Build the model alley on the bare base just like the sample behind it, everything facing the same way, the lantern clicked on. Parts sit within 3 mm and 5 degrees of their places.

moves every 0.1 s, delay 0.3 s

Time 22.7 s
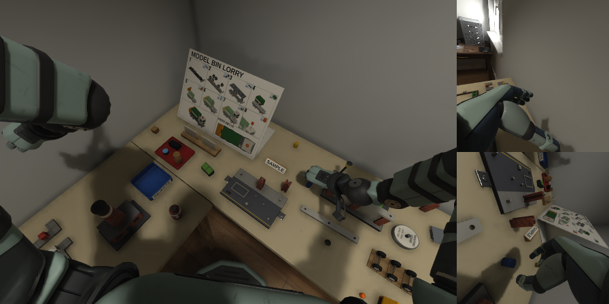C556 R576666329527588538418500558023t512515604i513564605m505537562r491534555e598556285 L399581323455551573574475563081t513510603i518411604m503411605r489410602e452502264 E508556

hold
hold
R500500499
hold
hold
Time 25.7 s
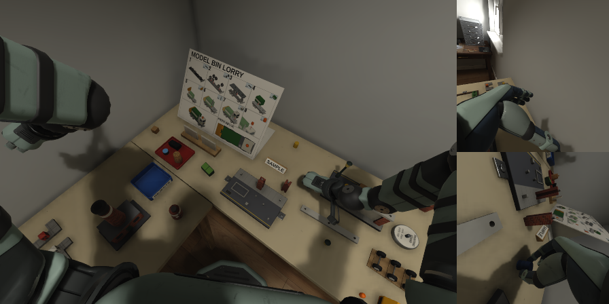C556 R576674329527588538418500557008t513524604i513552605m505537562r491534555e598564288 L399581323455551573574475563081t513510603i518411604m503411605r489410602e452502264 E508556

Rm500500497r500500498
Rr500500498
R499498499
R499488499m500500497r500500498
R499477499
R499470499r500501498
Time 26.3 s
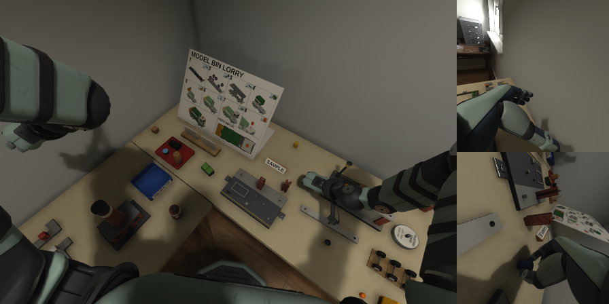C556 R576674329527588538418500557007t513525604i513551605m506537557r491534551e598564288 L399581323455551573574475563081t513510603i518411604m503411605r489410602e452502264 E508556

R496467498m500500498r500501498
R484465495
R471467492500501500500
R458473490m500501499r500501499
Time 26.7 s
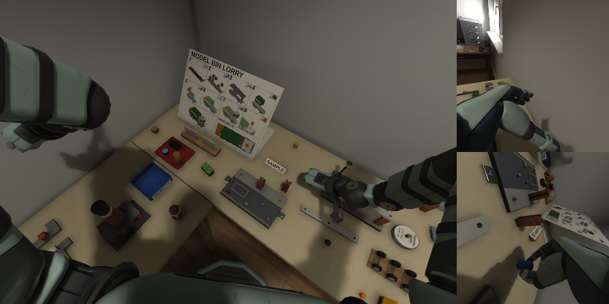C556 R576665329527588538418500557007t513525604i513551605m506537554r491534549e597554285 L399581323455551573574475563081t513510603i518411604m503411605r489410602e452502264 E508556

R450479489500501500500e475482508
R447486487500502500500e470488512
R445491487e459492517
R444497487501502500500e449496520
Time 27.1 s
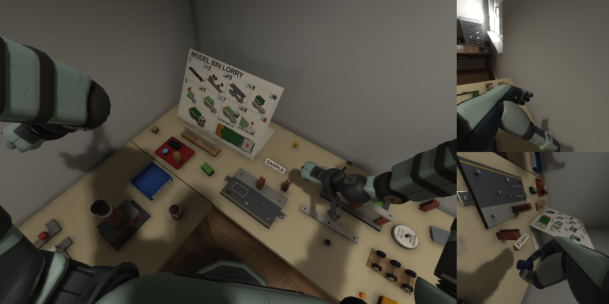C556 R563653326527588538419500558007t513525604i513551605m506538553r491535548e590543286 L399581323455551573574475563081t513510603i518411604m503411605r489410602e452502265 E508556

R445502487e441500519
R450509487500501501500
R458514489500501501500
R473518493
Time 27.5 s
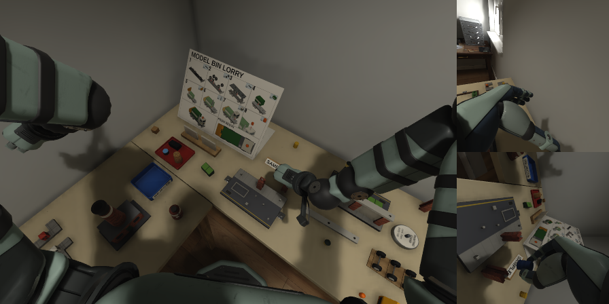C556 R540650321529588538420500561007t513525604i513551605m506538552r491536547e570541293 L400582323455551573574475563081t513510603i518411604m503411605r489410602e452502265 E508556

R487519496500501500500
R498518498
R501516499
R501515499
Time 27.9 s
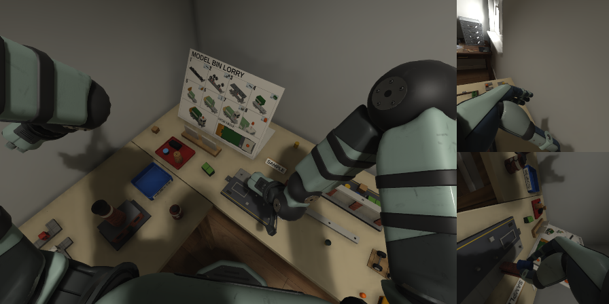C556 R526656318529588538421499561007t513525604i513551605m506538552r491536547e556547298 L400582323455552573574475563081t513510603i518411604m503411605r489410602e453502264 E508556

R501515499
R500514499
R500512499
R500507499
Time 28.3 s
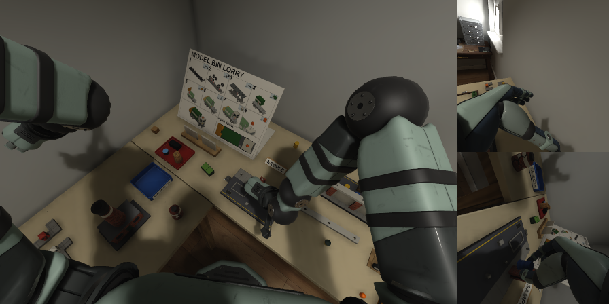C556 R525664318529588538421500562007t513525604i513551605m506538552r491536547e553554300 L400581323455551573574475563081t513510603i518411604m503411605r489410602e452502264 E508556

R501503499
R501501499
hold
hold
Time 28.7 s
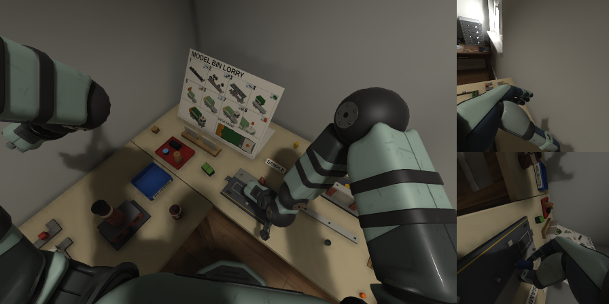C556 R525668318529588538421499562007t513525604i513551605m506538552r491536547e553557301 L400581323455551573574475563081t513510603i518411604m503411605r489410602e452502264 E508556

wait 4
R501499499
hold
R501500499
hold
hold
hold
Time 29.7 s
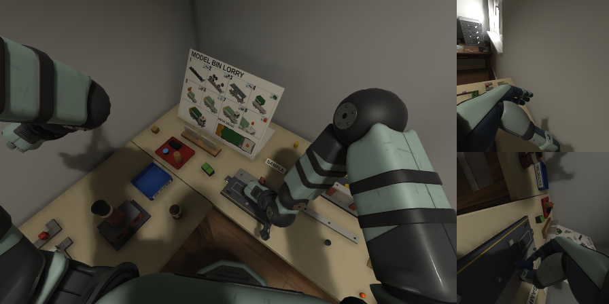C556 R526668318529588538421500562007t513525604i513551605m506538552r491536547e553557301 L400581323455551573574475563081t513510603i518411604m503411605r489410602e452502264 E508556

R500501499
R500503500
R501503500
R501503499
R500503499
R500504499
